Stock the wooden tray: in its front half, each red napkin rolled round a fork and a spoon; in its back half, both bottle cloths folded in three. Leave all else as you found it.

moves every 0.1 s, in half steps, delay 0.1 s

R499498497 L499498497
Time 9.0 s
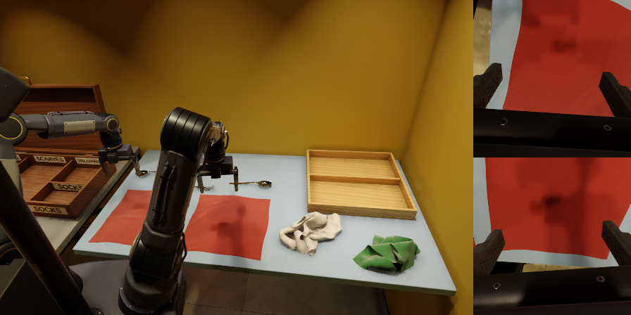C534 R475672456500600500600500499110e470575387 L379674489500600500600500499110e340586428

R503492497500504500500
R508482495503512499500
R515474495503518497500
R517468494503522497500
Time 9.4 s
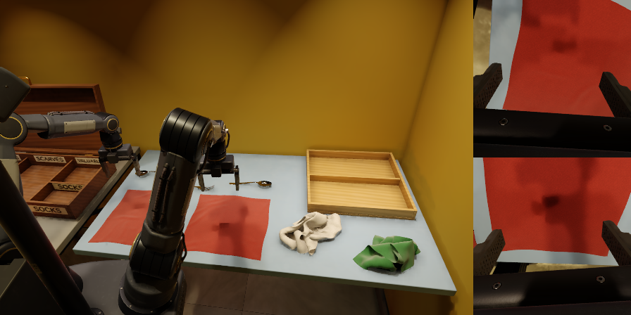C534 R476670455501600501600499493110e470575386 L379674489500600500600500499110e340586428

R519466494503524497500
R522462493503526497500
R524460492504528495500
R524458492504530495500
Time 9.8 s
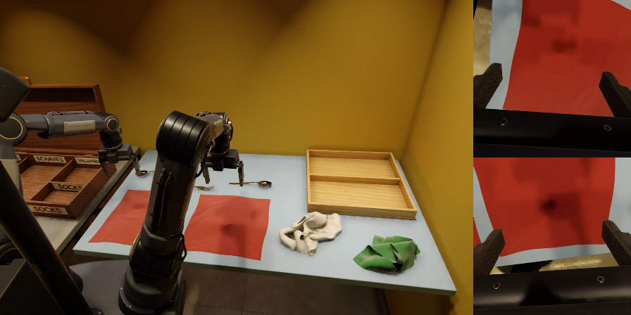C534 R481662454503600503597498474110e469574381 L379674489500600500600500499110e340586428

R527454491504532495500
R529452492504532495500
R529452492504532495500
R529450492504534495500
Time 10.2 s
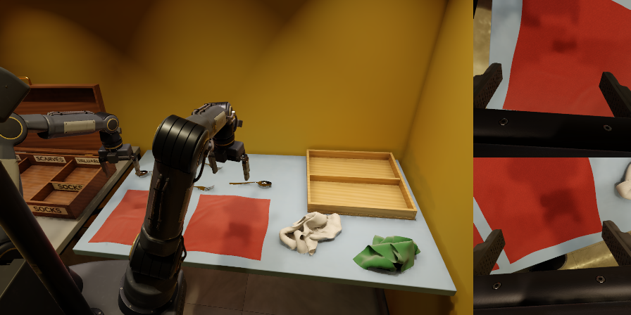C534 R487653453508600505588495452110e469574376 L379674489500600500600500499110e340586428

R529450490504536495500
R529448490504536495500
R532448489506536496500
R532448489506536496500
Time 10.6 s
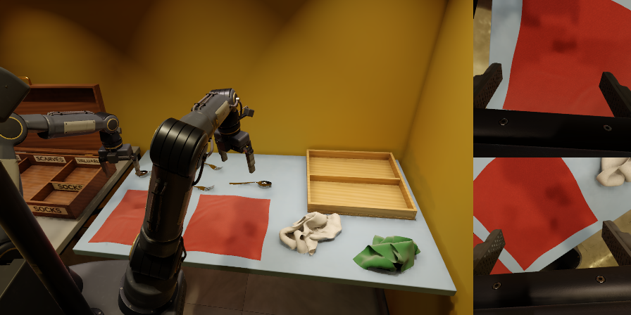C534 R495640451513599506569495428110e468574372 L379674489500600500600500499110e340586428

R532450489504536495500
R529450490504536495500
R527452491504534495500
R529450490505534493500
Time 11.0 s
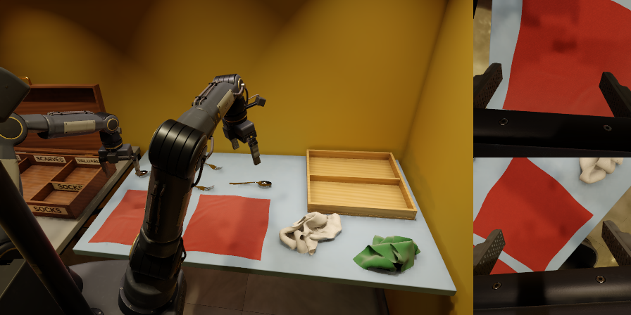C534 R501631449517598505549496413110e468574371 L379674489500600500600500499110e340586428

R528454489504532495500
R527454491504532495500
R524458492504530495500
R522458491504528495500
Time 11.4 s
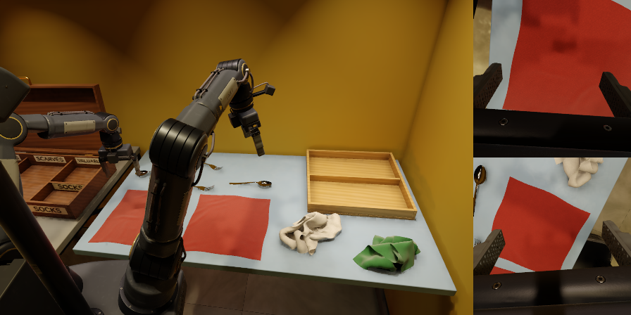C534 R508620447522597503523497403110e468574372 L379674489500600500600500499110e340586428

R521462489503526497500
R521466491503524497500
R518470492503522497500
R515472493501518496500
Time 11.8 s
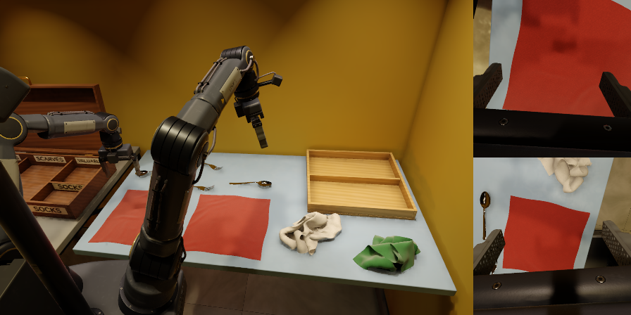C534 R513613446525597501507499400110e469574374 L379674489500600500600500499110e340586428

R510480495501514498500
R503490497501506498500
hold
hold
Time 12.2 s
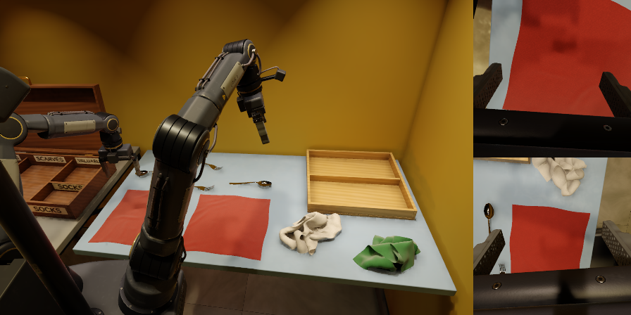C534 R515610445526597500499500400110e469574376 L379674489500600500600500499110e340586428

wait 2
R497498497
R495496496
hold
R497498497
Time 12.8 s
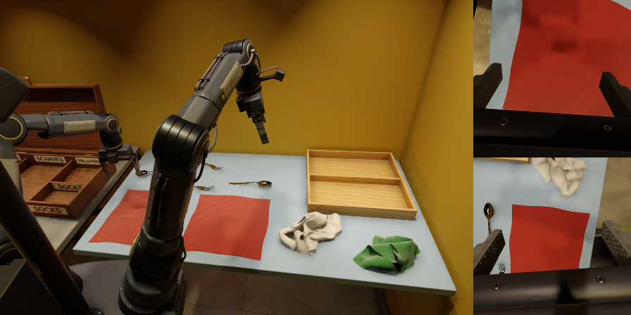C534 R514610445526597500499500400110e469574376 L379674489500600500600500499110e340586428

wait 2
R499496497
R499488497e501490503 L498490499e499492502
R499474497e501476503 L498474499e499476502
R497460497e501464503 L499460497e500462500
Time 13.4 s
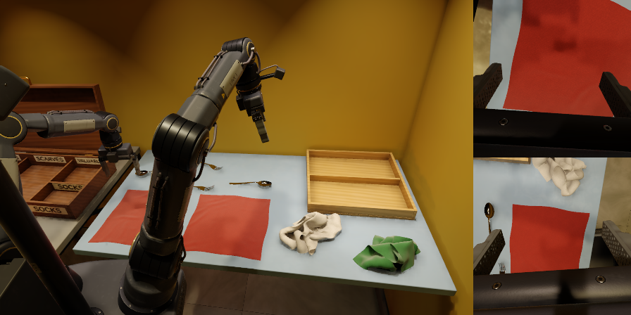C534 R515607445526597500499500400110e469572376 L379671489500600500600500499110e339584428

R497448497e500458504 L499448497e501456498
R499446497e500458506 L499446497e501456498
R498454499e500460504 L498456499e500460500
R496458499e501460503 L498458499e499460502
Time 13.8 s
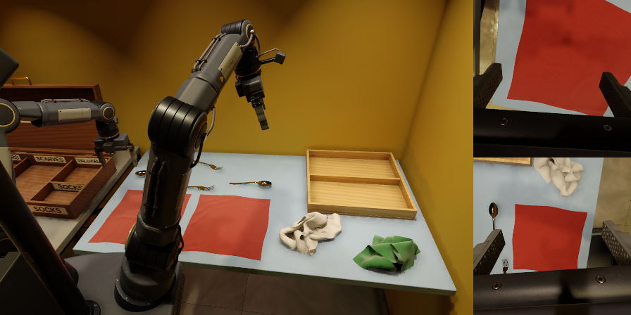C534 R515597445526597500499500400110e469565376 L379662489500600500600500499110e339576427

R497460497e499460502 L498458499e499460502
R499460497e500460500 L499460497e500460500
R499460497e499460502 L499462497e502460501
R499464497e500460500 L499466497e501462503
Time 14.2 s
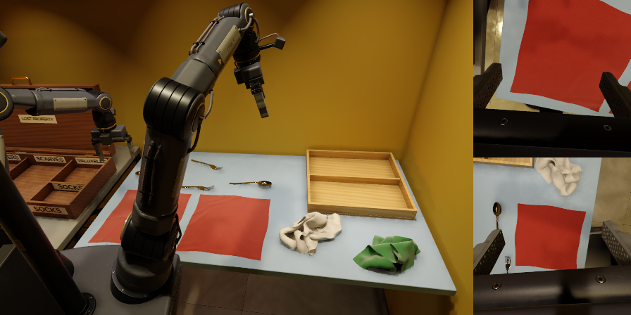C534 R515589445526597500499500400110e469556376 L379653489500600500600500499110e339568427

R496474499e501464498 L499476497e500468504
hold
L496498499
hold
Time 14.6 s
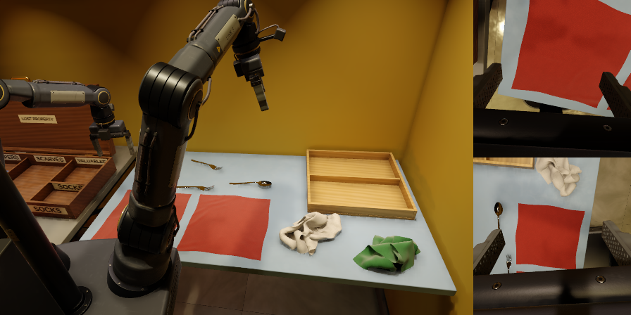C534 R514585445526597500499500400110e469549376 L379649489500600500600500499110e340561428

hold
hold
B500498498
L499498497 B500488491
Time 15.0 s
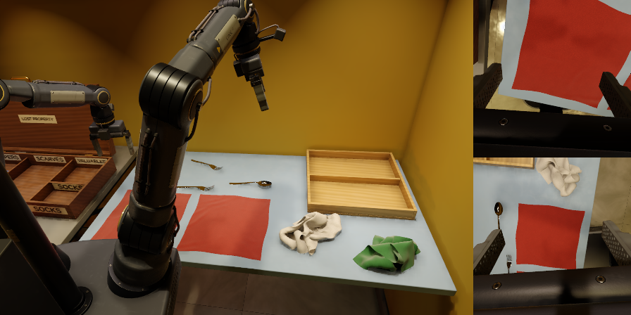C534 R515585445526597500499500400110e469549376 L379649489500600500600500499110e340561428

B499473479
B497460468
B496451460
B496451460
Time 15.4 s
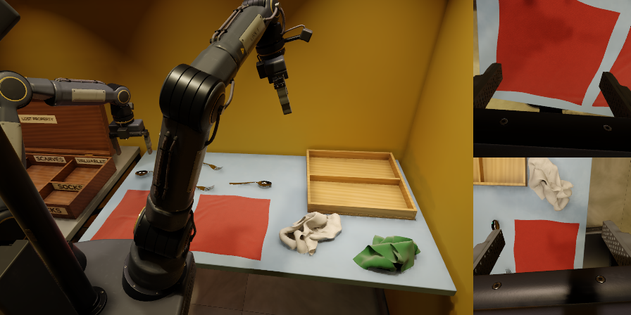C534 R533585434526596498492500400110e480549370 L402649489500600500600500492110e354561430

B497455464
B498466472
B499482485
B504495495
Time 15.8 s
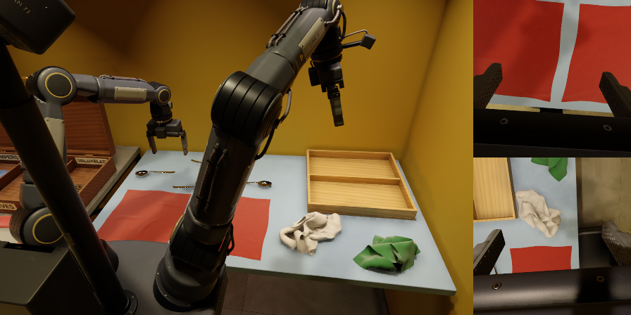C534 R559585418525597495482500402110e501549357 L433649485499600500598501482110e382561431

B517500500
B532501501
B544500501
B552500500
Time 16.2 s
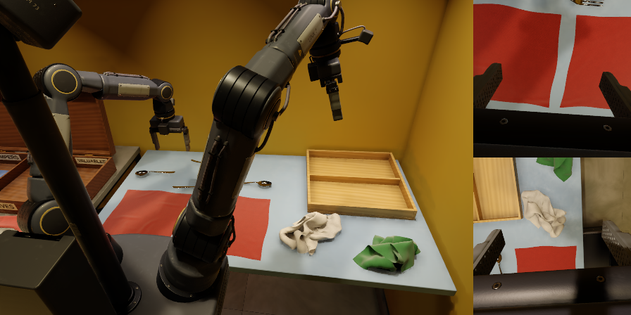C534 R559584427526597496482500402110e502549364 L433649494500600500598500482110e383561438

B555500500
B551500501
B541500501
B528500500
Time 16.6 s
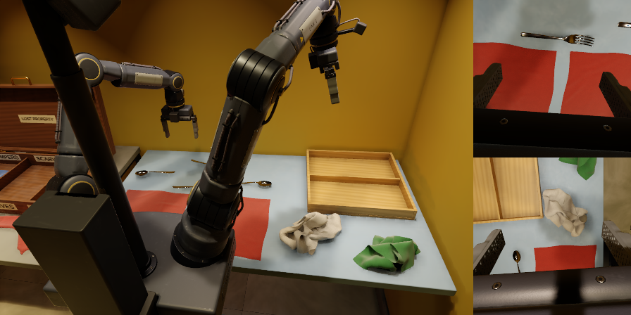C534 R564585451526597495482499402110e506549387 L437650518500600499598500482110e388561461

B513500500
hold
hold
hold
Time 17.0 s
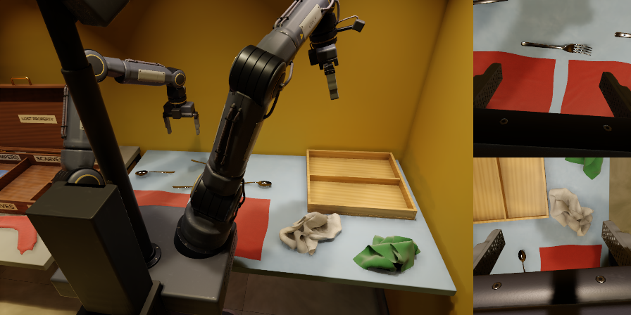C534 R564584453526597495482500402110e507549394 L438649521500600500598500482110e389561467

hold
hold
hold
hold
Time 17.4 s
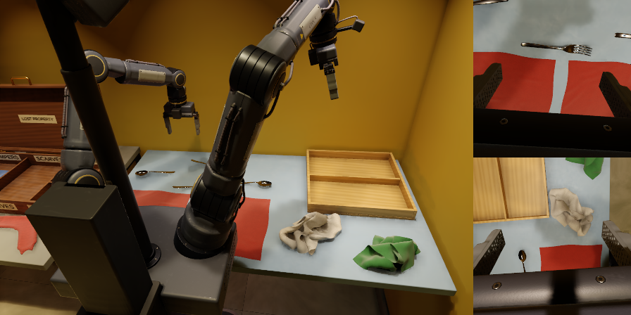C534 R564585455526597495482500402110e508549394 L438649522500600500598500482110e389561468

R493506502500494500500 L494502500500496500500
R488516508500486500496 L490506503500492500496
R482526515501478503500 L486512503500488500500
R478534518501470503493 L482516504500484500493
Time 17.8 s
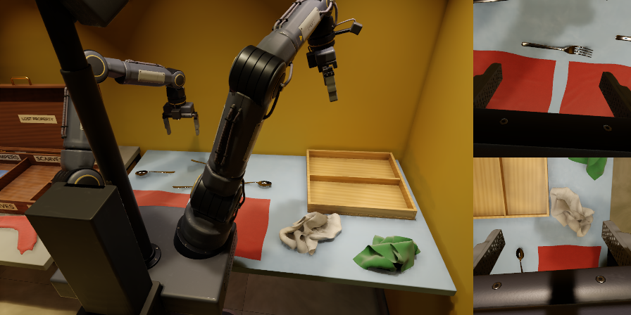C534 R563587456526597497489500401110e507549394 L437650522500600500599500486110e389562468

R476540519499466502500 L478516507500482500500
R473540520499466502494 L478516507500480500491
R475538521501468503500 L479516505501482498500
R478538519500468504497 L479516505501482498497
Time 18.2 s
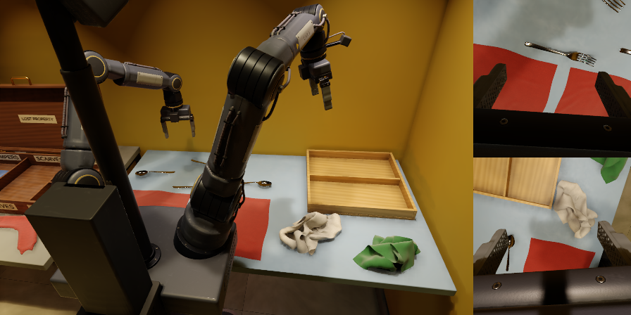C534 R558596461524597503514500401100e507549391 L433654524500600499600500500100e389562469

R476538519499468504500 L479516505500482500500
R476540519499468502497 L481516506500482500497
R475540521501468503500 L481516506500482500500
R476538519499466502497 L479516505500480500497
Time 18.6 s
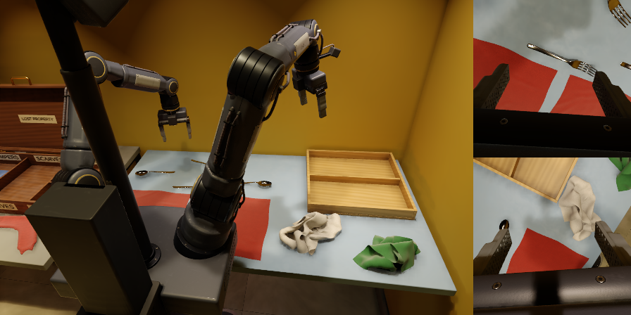C534 R554606466520598508538500407094e507549391 L429658525500600499599500514094e388563470

R476538519499468502500 L481516506502482501500
R476538519499468504497 L481518506502482501497
R476538519499468502500 L481516506500482500500
R476540519499466502497 L479516505500482500497
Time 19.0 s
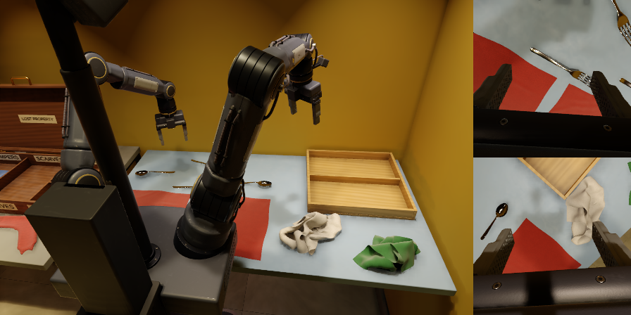C534 R548616471515598512562500422088e507549393 L425662527500600500596500529088e388564471

R474538518499466502500 L479516505500480500500
R477538517499468502497 L480516507500482500497
R474540518497468501500 L478516507501482498500
R476540519497468501497 L479516505501482498497
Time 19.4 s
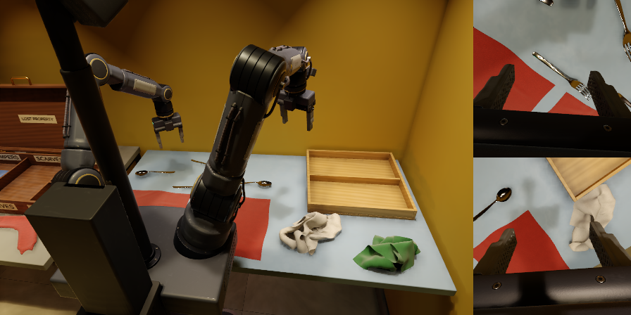C534 R544624475511598514578500438082e508549395 L421666529500600500591500541082e388564472

R476538519497468501500 L481516506500482500500
R476538519497466501497 L481516506500482500497
R476540519499466502500 L481516506500480500500
R477540517499468502497 L479516505500480500497
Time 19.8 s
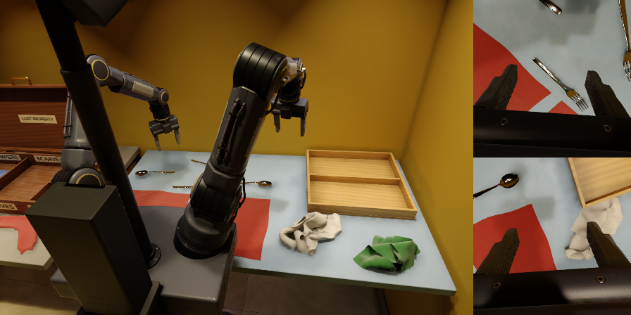C534 R539633480507599514591500459076e509550401 L417670531500600500584500554076e387566473

R477538517497468501500 L479516505500482500500
R477536517497470501500 L482516504500484500500
R486520510500482500500 L489510502502490501500
hold
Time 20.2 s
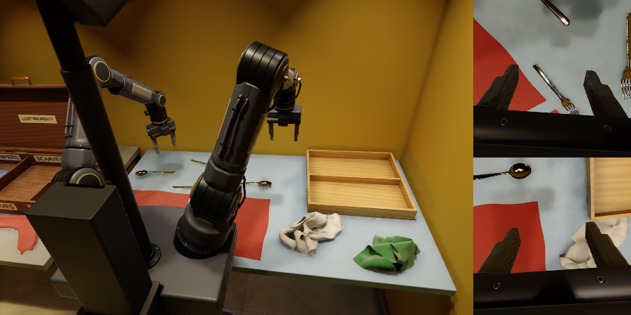C534 R534641484502599513598500481073e511551407 L413673532500600500577500564073e387567475

L499496497500500500500
R499498497500500500500
hold
hold
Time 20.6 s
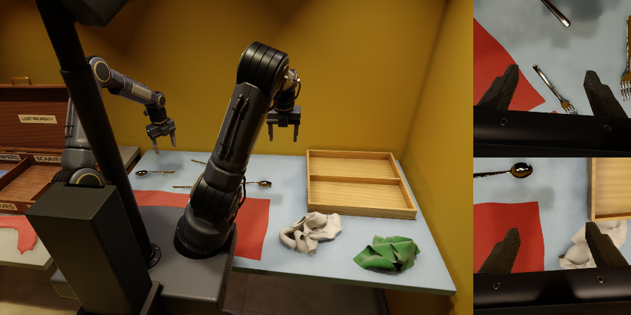C534 R534641484502599513598500482073e511551407 L413673532500600500576500565073e387567475

hold
hold
L497498497
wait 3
R489516507498486499497 L491506501500492500497
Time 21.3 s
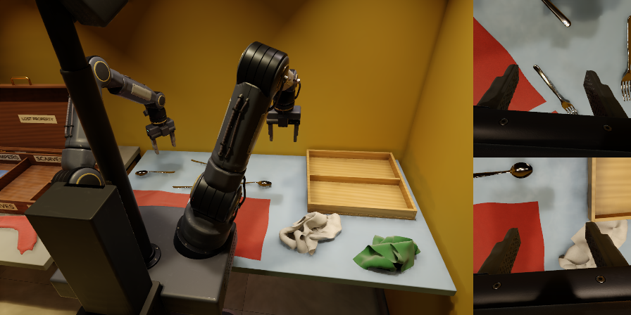C534 R534641484502599513598500482073e511551407 L413673532500600500576500565073e387567475

R480534514498472499494 L483514504500484500500
R476542519497466501500 L480518507500482500500
R477540517497466501491 L481516506500480500500
R477538517498468499500 L479516505500480500500
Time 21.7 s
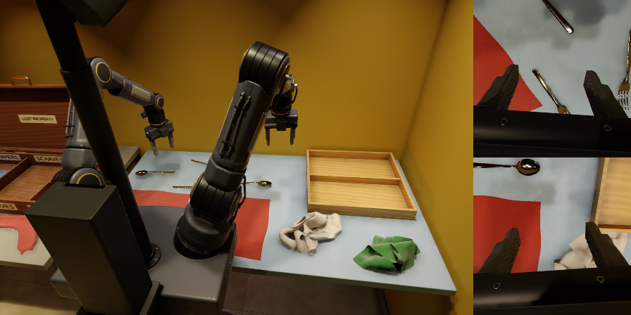C534 R530648487500599511600500502066e513553414 L410676533500600500569500573073e387569477

R477538517498468499497 L479516505500482500500
R477540517498468499500 L481516506501482498489
R478540518498466499497 L481516506503482499488
R477540517498466499500 L479518505502482501500
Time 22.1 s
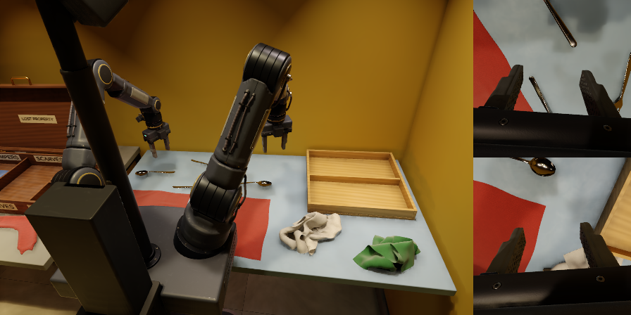C534 R526658491497600509596500526058e516556422 L406680535501600500557500582058e387570478

R476538519498468499497 L479518505500482500497
R477540517498468499500 L481516506500480500500
R477540517499466497497 L481516506500480500497
R478538518499466497500 L481516506500482500500
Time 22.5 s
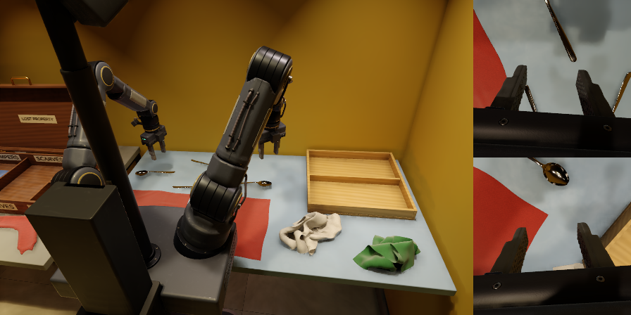C534 R521666495496600507588501547055e517559429 L402684536500600500547500588055e387572480

R478538518499468497497 L481516506500482500497
R478540518499468497500 L481516506500482500500
R477540517498466499497 L481516506500482500497
R478538518498468499500 L479516505500482500500
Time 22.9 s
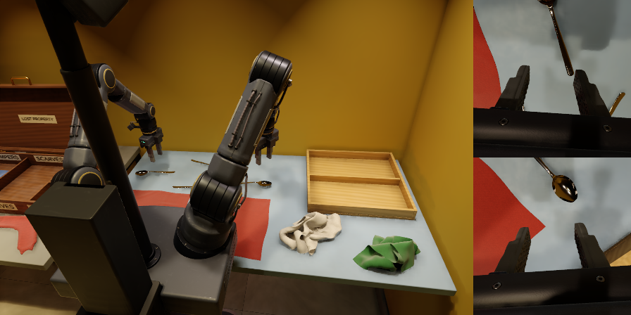C534 R516676500496600504571500570046e519566439 L397688538500600500532500595046e387575483

R478540518499468497497 L479516505502480501497
R478540518500466496500 L481516506502480501500
R478540518499466497497 L481516506500482500497
R478538518499468497500 L481516506500482500500
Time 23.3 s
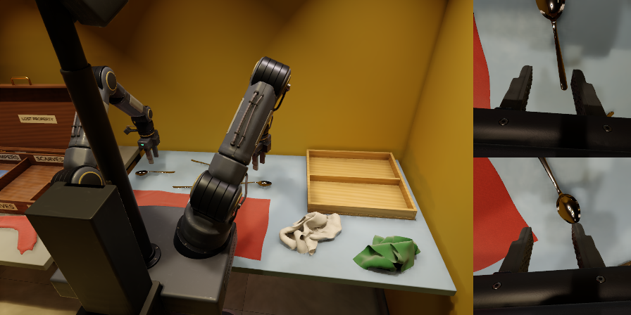C534 R512684504497600502554500584043e519570446 L394691539500600500520500598043e386577484

R478540518499468497497 L481516506500482500497
R478538518501468498500 L481516506500482500500
R479538516501468498500 L481516506500482500500
R484530513501476498500 L486512503500486500500
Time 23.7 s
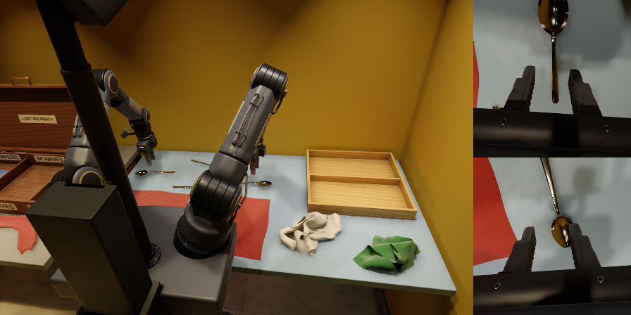C534 R508693508499600500532500595037e518577454 L390695541500600500506500600037e386580486

R490520509501484498500 L489506502502490501500
R495508502501492498500 L494502500
R498500499
hold
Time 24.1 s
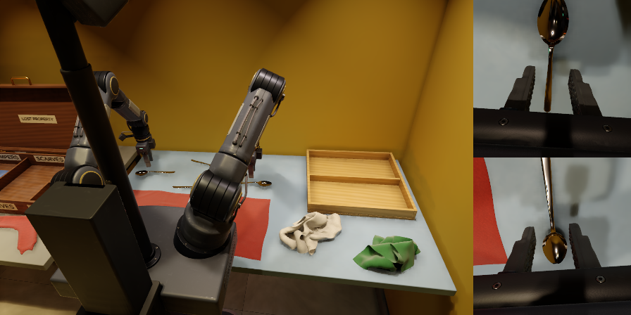C534 R505698510500600500518500598037e517581458 L387697542500600500498500600037e386582487

R501498498500500500500 L501500498
hold
hold
R501498498
R503498499
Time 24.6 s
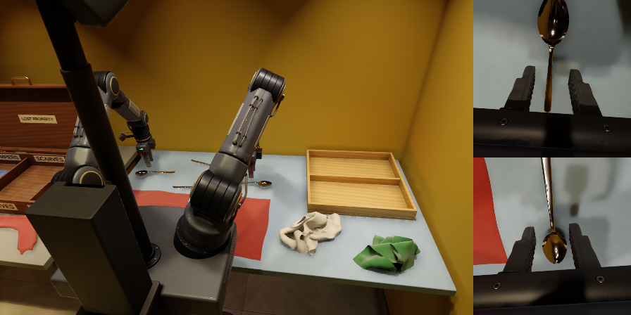C534 R505698510500600500518500598037e517581458 L387698542500600500498500600037e386582488

hold
hold
hold
R499506497 L499504497501500498497
R499514497500500500497 L499512497
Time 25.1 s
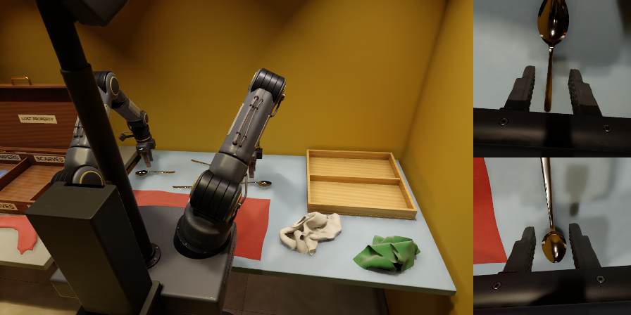C534 R506698510500600500518500598037e518581458 L387698542500600500498500600037e386582488

R499524497 L499524497
R499530497 L501530498500500500497
R499532497500500500496 L501532498
R499534497500500500497 L499534497
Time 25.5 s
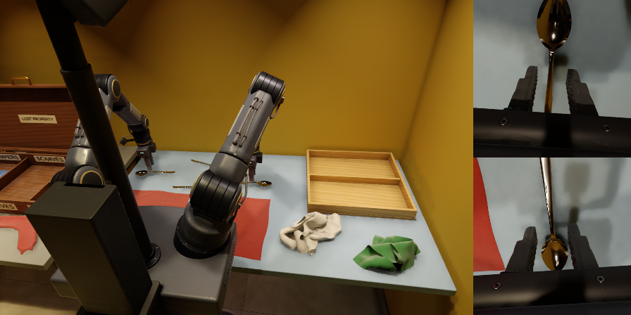C534 R506704510500600500518500598032e518586461 L387704542500600500498500600032e386586490

R499534497 L499534497
R499532497 L500534496
R499526497 L499526497
R499516497 L501516498500500500497
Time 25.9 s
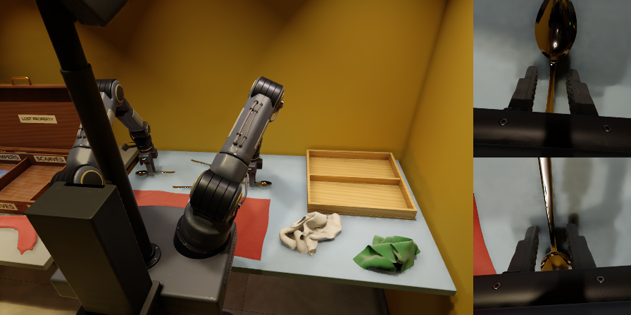C534 R505712510500600500518500598031e517590464 L387712542500600500498500600032e386591493

R501506498 L501506498500500500497
hold
R499500497 L499500497500500500497
hold
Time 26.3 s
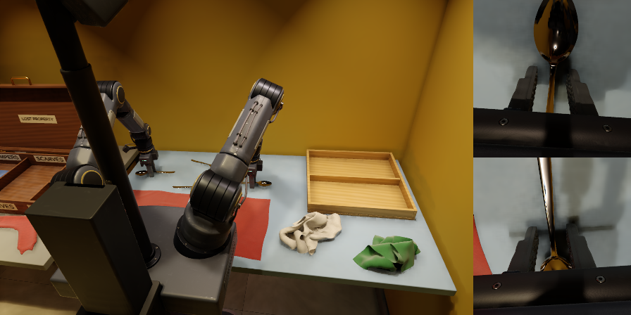C534 R506713510500600500518500598031e517591464 L387713542500600500498500600030e386592493

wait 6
R498500499500500500492 L499500497500500500492
hold
hold
hold
hold
